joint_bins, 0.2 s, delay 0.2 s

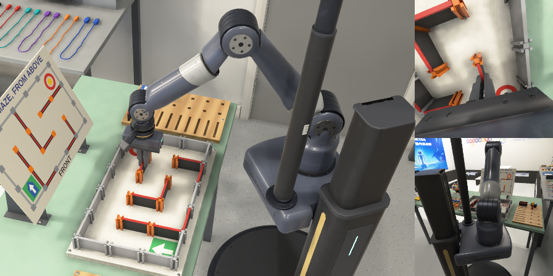R joints -72 50 79 0 51 -75, 214 478 42, 0 -1 -100, 53 85 0, 5. Torso joints 508. Base. Camera -840 743 1168, 67 -30 -68, -35 -94 7

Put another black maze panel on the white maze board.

128 128 128 128 128 128 47 128 128 128 128
